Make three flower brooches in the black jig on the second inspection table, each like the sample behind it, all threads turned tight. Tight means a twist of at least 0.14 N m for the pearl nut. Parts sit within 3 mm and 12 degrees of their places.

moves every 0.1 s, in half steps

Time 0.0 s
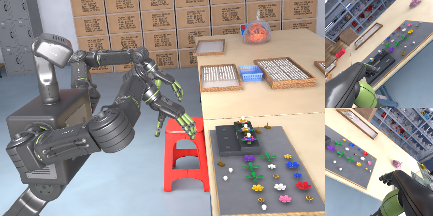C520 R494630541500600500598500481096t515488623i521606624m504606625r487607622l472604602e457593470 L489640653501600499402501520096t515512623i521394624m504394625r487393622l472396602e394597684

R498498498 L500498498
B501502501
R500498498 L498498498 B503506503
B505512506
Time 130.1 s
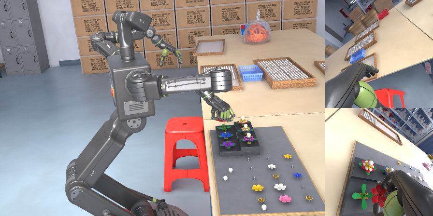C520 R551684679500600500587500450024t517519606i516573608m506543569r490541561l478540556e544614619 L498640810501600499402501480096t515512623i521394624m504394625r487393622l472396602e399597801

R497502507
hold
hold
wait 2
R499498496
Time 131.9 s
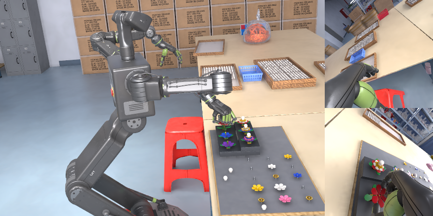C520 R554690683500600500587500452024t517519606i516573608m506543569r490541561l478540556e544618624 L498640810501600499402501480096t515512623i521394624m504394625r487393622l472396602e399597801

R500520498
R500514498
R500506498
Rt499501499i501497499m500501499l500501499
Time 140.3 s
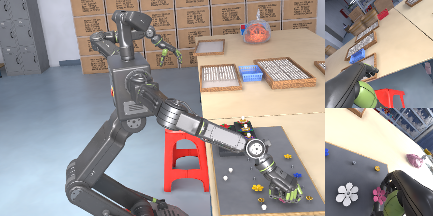C520 R585700536500600500587500451018t517523606i517568608m506543569r490541561l478540555e494621558 L498639810501600500402501480096t515512623i521394624m504394625r487393622l472396602e399597801

R500490500
R500482500
R500474502
R499470508
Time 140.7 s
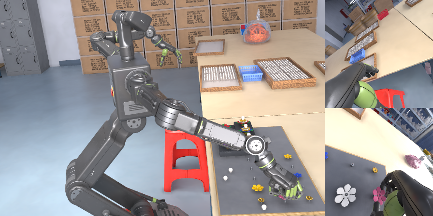C520 R585696536500600500587500451018t517523606i517568608m506543569r490541561l478540555e493621557 L498639810501600500402501480096t515512623i521394624m504394625r487393622l472396602e399597801

R491474532500504500500
R480478558500508500500
R474478581500510500500
R467476592500512500500
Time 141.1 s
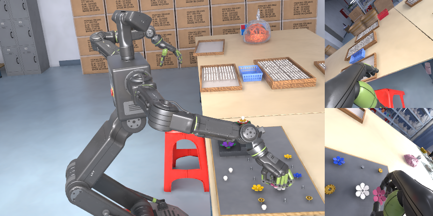C520 R580691549500600500584500446018t517523606i517568608m506543569r490541561l478540555e486620555 L498639810501600500402501480096t515512623i521394624m504394625r487393622l472396602e399597801

R466476596500512500500
R464478598500512502500
R464480598500514502500
R466482598500514502500
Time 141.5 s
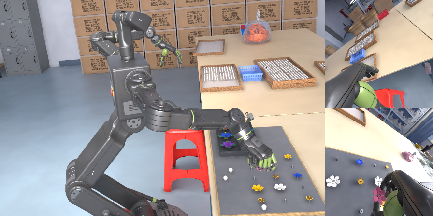C520 R571686570501600499578499437018t517523606i517568608m506543569r490541561l478540555e483620554 L498639810501600500402501480096t515512623i521394624m504394625r487393622l472396602e399597801

R466486598502512502500
R464488600502512502500
R464492598500512502500
R464494600501512504500
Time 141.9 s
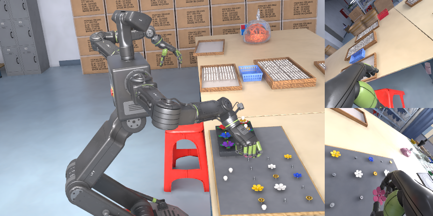C520 R563684592501600500572499430018t517523606i517568608m506543569r490541561l478540555e489620556 L498639810501600500402501480096t515512623i521394624m504394625r487393622l472396602e399597801

R466496600501512504500e571490526 Le500500500
R466498600500514502500
R466498600500514502500
R462504599501512504500
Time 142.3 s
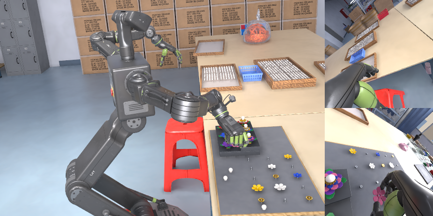C520 R556683613501600500564499423018t517523606i517568608m506543569r490541561l478540555e506618563 L498639810501600500402501480096t515512623i521394624m504394625r487393622l472396602e399597801

R464504598500512502500
R466504594500512502500e590502575
R471504577500510502500e575496570
R480504556500508502500e551486559
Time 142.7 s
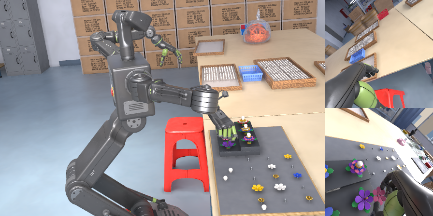C520 R548684632500600500558499418018t517523606i517568608m506543569r490541561l478540555e524618578 L498640810501600499402501480096t515512623i521394624m504394625r487393622l472396602e399597801

R490502528
R497500509
hold
hold
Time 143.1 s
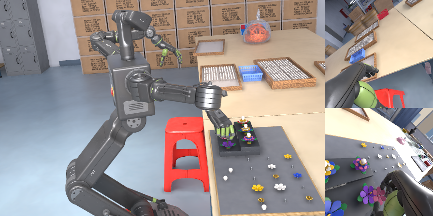C520 R547684634500600500557500418018t517523606i517568608m506543569r490541561l478540555e528617583 L498640810501600499402501480096t515512623i521394624m504394625r487393622l472396602e398596801

hold
hold
R502500498
R501500496
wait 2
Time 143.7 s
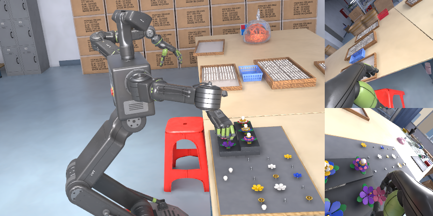C520 R548685634500600500557500418018t517523606i517568608m506543569r490541561l478540555e527617582 L498640810501600499402501480096t515512623i521394624m504394625r487393622l472396602e398596801

hold
R511506504e507488509
R519512507502502500500e513482520
R517514508 Le500502500
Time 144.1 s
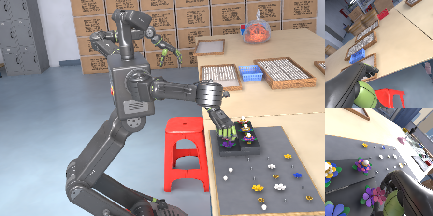C520 R550686635500600500556500417018t517523606i517568608m506543569r490541561l478540555e529615584 L498639810501600499402501480096t515512623i521394624m504394625r487393622l472396602e398596801

R513514504
R504514499
R502506500500500498500
R500510498
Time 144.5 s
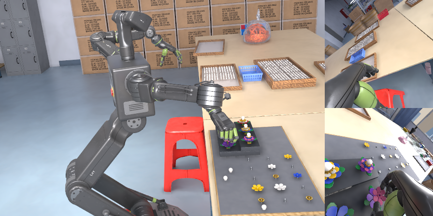C520 R551689636500600500556500417018t517523606i517568608m506543569r490541561l478540555e530617585 L498639810501600499402501480096t515512623i521394624m504394625r487393622l472396602e399597801

R500512498
R500512500
R500512500
hold
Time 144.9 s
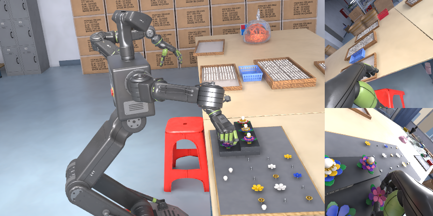C520 R551692636500600500556500417018t517523606i517568608m506543569r490541561l478540555e530618586 L498640810501600499402501480096t515512623i521394624m504394625r487393622l472396602e399597801

hold
hold
Rt500501500i500498500
Rt501500500i500499500
Rt500498500i500502500
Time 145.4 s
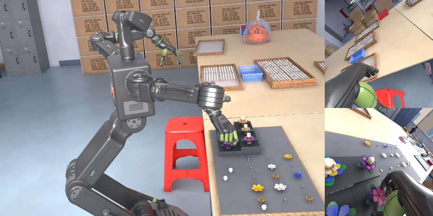C520 R551692636500600500556500417019t517523607i517569608m506543569r490541561l478540555e530618586 L498640810501600499402501480096t515512623i521394624m504394625r487393622l472396602e399597801

Rt498495501i499504500
Rt498495500i499504499
Rt500498500i500504500m500500501r500500501l500500501
Rm500500503r500500502l500499502
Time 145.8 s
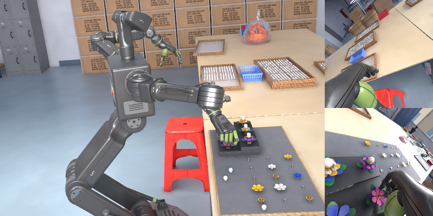C520 R551692636500600500556500417025t516518607i516574608m506543569r490541561l478540556e530618586 L498640810501600499402501480096t515512623i521394624m504394625r487393622l472396602e399597801

Ri500502500m500500504r500499503l501499503
Rm500500504r500499503l501499503
Rl500500502
Rr500500502
Rl500500501
hold
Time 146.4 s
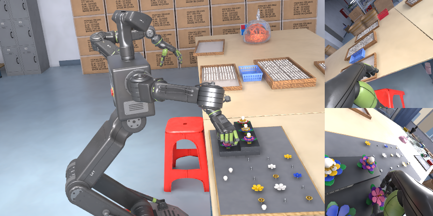C520 R551692636500600500556500417026t517519607i516575608m506543574r490540566l478539559e530618586 L498640810501600499402501480096t515512623i521394624m504394625r487393622l472396602e399597801

R500496498
R500490498
R500482498
R500476500
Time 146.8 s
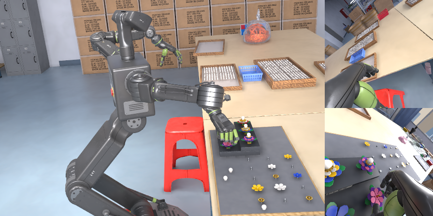C520 R551690636500600500556500417026t517519607i516575608m506543574r490540566l479539560e530617585 L498640810501600499402501480096t515512623i521394624m504394625r487393622l472396602e399597801

R504476483500498500500e488478486
R507480452500494502500e463482457
R511486424500488502500
R514494403500484500500
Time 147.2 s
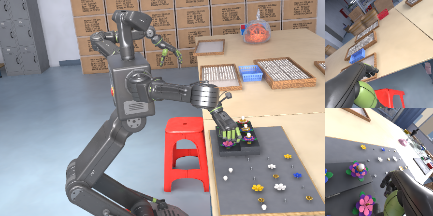C520 R553685627499600500560500420026t517519607i516575608m506543574r490540566l479539560e522614576 L498640810501600499402501480096t515512623i521394624m504394625r487393622l472396602e399597801

R515498397500484500500
R513498395500484500500
R515500395500484498500
R515502395500482498500
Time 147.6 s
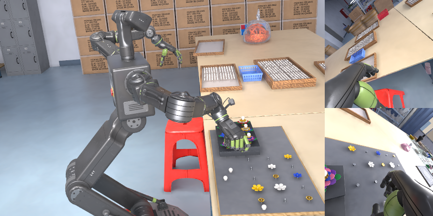C520 R556685604500600500569500428026t517519607i516575608m506543574r490540566l479539560e498617559 L498639810501600499402501480096t515512623i521394624m504394625r487393622l472396602e398597801

R515506395500482500500
R517510396500484500500
R517514396500484500500e419520484
R515518397498482498500e434518490
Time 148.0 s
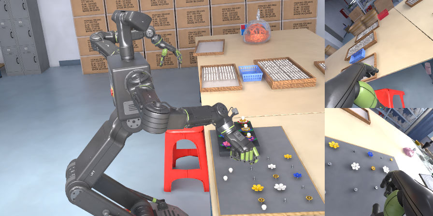C520 R559687581499600501578501438026t517519607i516575608m506543574r490540566l479539560e478622553 L498639810501600499402501480096t515512623i521394624m504394625r487393622l472396602e398597801

R515520399498482498500e451514495
R515522401500484500500e463510497
R515522411500486500500
R512518429500488498500
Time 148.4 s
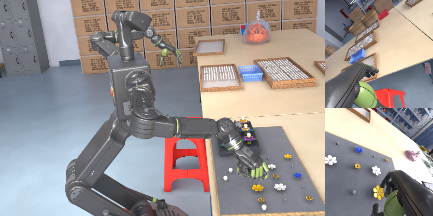C520 R563692559500600500585501448026t517519607i516575608m506543574r490540566l479539560e470624552 L498639810501600499402501480096t515512623i521394624m504394625r487393622l472396602e398597801

R507512454
hold
hold
R502498502
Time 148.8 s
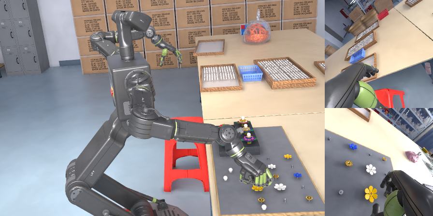C520 R563694553500600500587500450026t517519607i516575608m506543574r490540566l479539560e469624552 L498639810501600500402501480096t515512623i521394624m504394625r487393622l472396602e399597801

hold
R505504503
R510510511500498502500
R512516512
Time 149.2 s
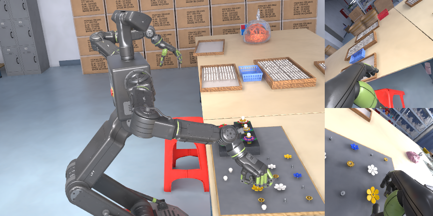C520 R565695554500600500587500451026t517519607i516575608m506543574r490540566l479539560e471623552 L498639810501600500402501480096t515512623i521394624m504394625r487393622l472396602e399597801

R512520510
R509520507
R505518503
R500514500
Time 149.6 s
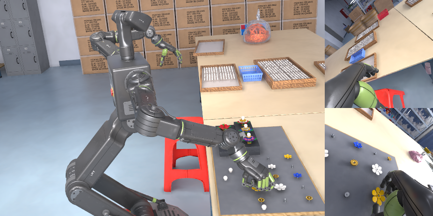C520 R566700556499600500587501451026t517519607i516575608m506543574r490540566l479539560e475622553 L498639810501600500402501480096t515512623i521394624m504394625r487393622l472396602e398597801

hold
hold
Rt500505500i500495500
hold
Ri500495500
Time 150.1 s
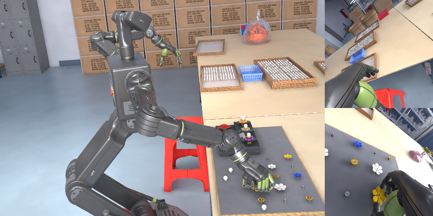C520 R566700555500600500587501451021t517522607i517572608m506543574r490540566l479539560e475622553 L498639810501600500402501480096t515512623i521394624m504394625r487393622l472396602e398597801

Rt500500499i501495500
Rt500497500i500499500
Rt500499499i500499499m500500498r500500498l500500498
Rm500500497r500500497
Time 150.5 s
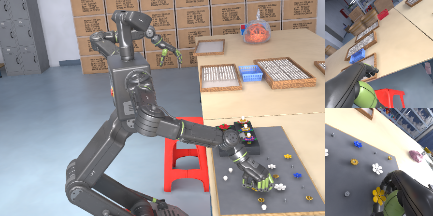C520 R566700555500600500587501451021t517520606i517569608m506543573r490540566l479539559e475622553 L498639810501600500402501480096t515512623i521394624m504394625r487393622l472396602e398597801

Rt500503499i500497499m500500497l501500497
Rm500500497r500500497
Rt500502500l500501498
Rm500500498r499501498
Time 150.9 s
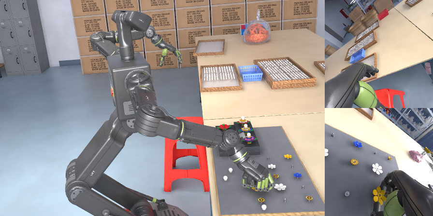C520 R566700555500600500587501451019t517523606i517569607m506543569r491540562l479540556e475622553 L498639810501600500402501480096t515512623i521394624m504394625r487393622l472396602e398597801

hold
hold
R502492502
R502484502
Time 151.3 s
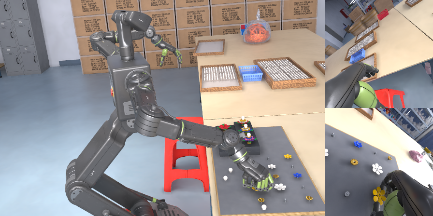C520 R566700555500600500587501451019t517523606i517569607m506543568r490541561l478540555e475622553 L498639810501600500402501480096t515512623i521394624m504394625r487393622l472396602e398597801

R500474502
R499470506
R497474531498504500500
R493480560498508500500
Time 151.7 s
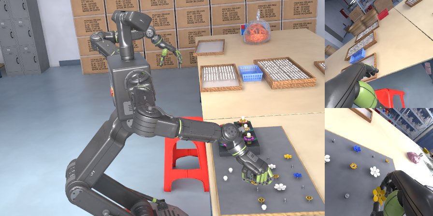C520 R565694558500600500587500450019t517523606i517569607m506543568r490541561l478540555e473623553 L498639810501600500402501480096t515512623i521394624m504394625r487393622l472396602e399597801

R490478582500510500500
R486476595500512500500
R485476601500514500500
R487478599500514500500
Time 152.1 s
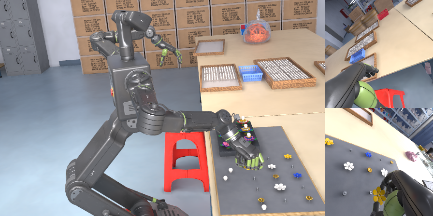C520 R562689578501600500582499442018t517523606i517569607m506543568r490541561l478540555e478621553 L498639810501600500402501480096t515512623i521394624m504394625r487393622l472396602e399597801

R487482601500512502500
R485484601500512502500
R485486601500512502500
R485486601500512502500e594478536 Le500502500
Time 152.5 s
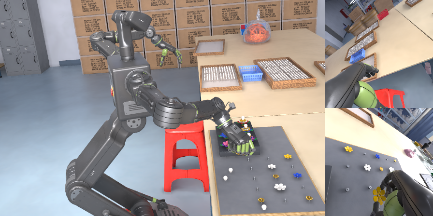C520 R558686600500600500576500435018t517523606i517569607m506543568r490541561l478540555e493619557 L498639810501600500402501480096t515512623i521394624m504394625r487393622l472396602e399597801

R485488603500512500500
R487490601500514500500
R485496599500514502500
R485498601500512502500
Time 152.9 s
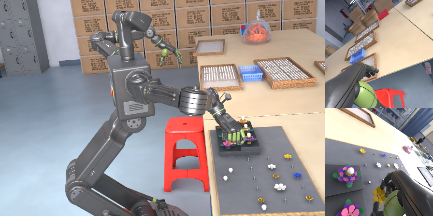C520 R555684622500600499569499427018t517523606i517569607m506543568r490541561l478540555e516615570 L498639810501600500402501480096t515512623i521394624m504394625r487393622l472396602e399597801

R485500601502512500500e591492596
R485500601502514500500e582496601
R485502601500514502500e576480614
R484504595500512502500e562464618
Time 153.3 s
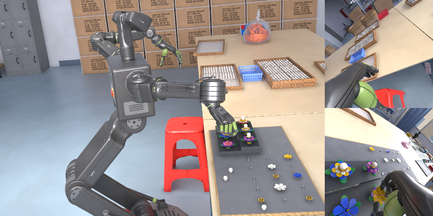C520 R551684645500600499561500421018t517523606i517569607m506543568r490541561l478540555e535613593 L498640810501600499402501480096t515512623i521394624m504394625r487393622l472396602e399597801

R489502578502510500500e541462601
R490504554500508500500e523476575
R494498529e510486543
Re502494512
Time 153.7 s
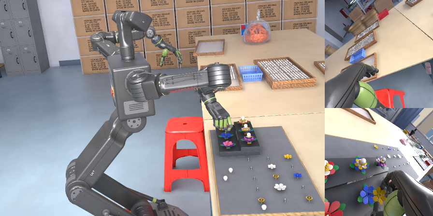C520 R549685658500600499556499417018t517523606i517569607m506543568r490541561l478540555e541607611 L498640810501600499402501480096t515512623i521394624m504394625r487393622l472396602e399597801

hold
hold
R510506500502500500500
R519512505
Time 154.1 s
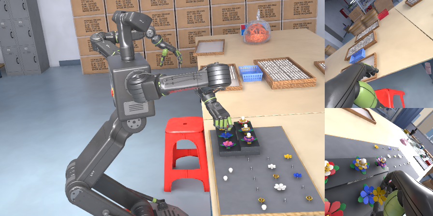C520 R549685658500600500556500417018t517523606i517569607m506543568r490541561l478540555e541607610 L498640810501600499402501480096t515512623i521394624m504394625r487393622l472396602e399597801

R519514503
R512514500500502500500
R506512499
R502508500
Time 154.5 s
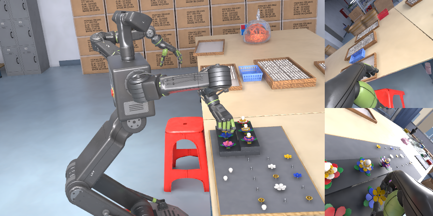C520 R552688659500600500555500417018t517523606i517569607m506543568r490541561l478540555e541609612 L498640810501600499402501480096t515512623i521394624m504394625r487393622l472396602e399597801

R500508498
R500510498
R500512498
R500512498
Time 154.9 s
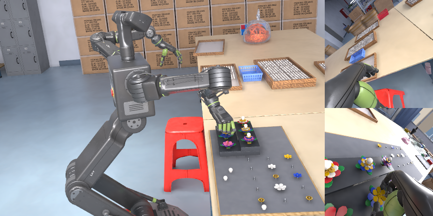C520 R552691659500600500556500417018t517523606i517569607m506543568r490541561l478540555e542610612 L498640810501600499402501480096t515512623i521394624m504394625r487393622l472396602e399597801

R500508498
hold
R500498498
hold
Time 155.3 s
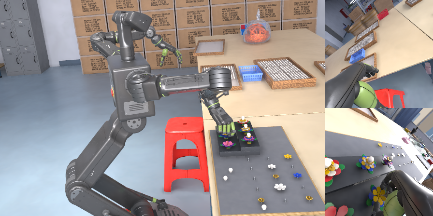C520 R552692659500600500556500417018t517523606i517569607m506543568r490541561l478540555e542611612 L498640810501600499402501480096t515512623i521394624m504394625r487393622l472396602e399597801

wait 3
R498498498
hold
R500498498
hold
hold
Ri500499500
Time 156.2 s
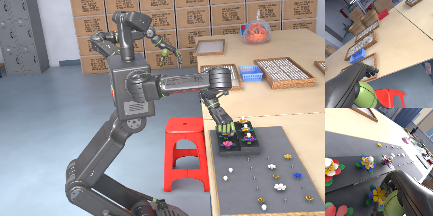C520 R552692659500600500556500417018t517523606i517569607m506543568r490541561l478540555e542611612 L498640810501600499402501480096t515512623i521394624m504394625r487393622l472396602e399597801

Rt499500500i500499500
Rt500498500i500502500
Rt498495501i499504500
Rt499496500
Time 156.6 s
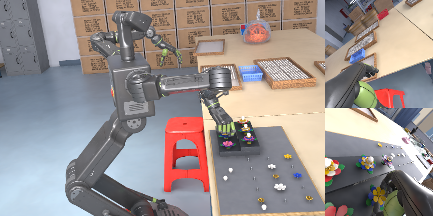C520 R552692659500600500556500417022t516520606i517571608m506543568r490541561l478540555e542611612 L498640810501600499402501480096t515512623i521394624m504394625r487393622l472396602e399597801

Rt500498500i499504500m500500501r500500501l500500501
Rm500500503r500500502l500500502
Ri500502500m500500504
Rm500500504r500500502l500500502
